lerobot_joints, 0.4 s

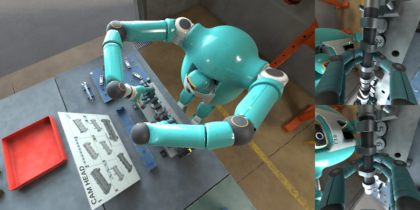R joints 102 60 -80 92 136 -99 71, 373 -143 167, -57 16 -80, 78 -21 -59, 19, tips 0 -18 145, 12 19 146, -12 19 146. L joints 115 28 -96 60 -43 110 39, 425 43 162, -57 15 -81, 78 -21 -59, 19, tips 0 19 146, 12 -17 146, -12 -18 146. Torso joints 471. Base. Camera 597 123 822, -29 -29 -91, -68 73 -1
{"right_j1.pos": 102.0, "right_j2.pos": 59.6, "right_j3.pos": -80.4, "right_j4.pos": 92.4, "right_j5.pos": 135.7, "right_j6.pos": -99.1, "right_j7.pos": 71.3, "right_grip.pos": 15, "right_thumb_x.pos": 0.0, "right_thumb_y.pos": -17.5, "right_thumb_z.pos": 144.8, "right_index_x.pos": 11.5, "right_index_y.pos": 18.9, "right_index_z.pos": 146.3, "right_middle_x.pos": -11.5, "right_middle_y.pos": 18.6, "right_middle_z.pos": 145.7, "left_j1.pos": 115.5, "left_j2.pos": 27.8, "left_j3.pos": -96.5, "left_j4.pos": 59.8, "left_j5.pos": -43.3, "left_j6.pos": 109.5, "left_j7.pos": 38.7, "left_grip.pos": 15, "left_thumb_x.pos": 0.0, "left_thumb_y.pos": 19.3, "left_thumb_z.pos": 146.0, "left_index_x.pos": 11.5, "left_index_y.pos": -17.1, "left_index_z.pos": 146.1, "left_middle_x.pos": -11.5, "left_middle_y.pos": -17.6, "left_middle_z.pos": 146.3, "t1.pos": 471.1, "forward.pos": 0.0, "left.pos": 0.0, "turn_left.pos": 0.0}

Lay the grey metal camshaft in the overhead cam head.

{"right_j1.pos": 101.3, "right_j2.pos": 59.2, "right_j3.pos": -80.5, "right_j4.pos": 92.0, "right_j5.pos": 135.6, "right_j6.pos": -99.2, "right_j7.pos": 70.5, "right_grip.pos": 3, "right_thumb_x.pos": 0.0, "right_thumb_y.pos": 10.9, "right_thumb_z.pos": 129.3, "right_index_x.pos": 11.5, "right_index_y.pos": -4.7, "right_index_z.pos": 136.4, "right_middle_x.pos": -11.5, "right_middle_y.pos": -2.9, "right_middle_z.pos": 136.6, "left_j1.pos": 115.1, "left_j2.pos": 27.1, "left_j3.pos": -96.8, "left_j4.pos": 58.6, "left_j5.pos": -43.0, "left_j6.pos": 110.5, "left_j7.pos": 38.9, "left_grip.pos": 4, "left_thumb_x.pos": 0.0, "left_thumb_y.pos": -11.6, "left_thumb_z.pos": 130.5, "left_index_x.pos": 11.5, "left_index_y.pos": 4.0, "left_index_z.pos": 136.5, "left_middle_x.pos": -11.5, "left_middle_y.pos": 3.7, "left_middle_z.pos": 136.6, "t1.pos": 472.0, "forward.pos": 0.0, "left.pos": 0.0, "turn_left.pos": 0.0}
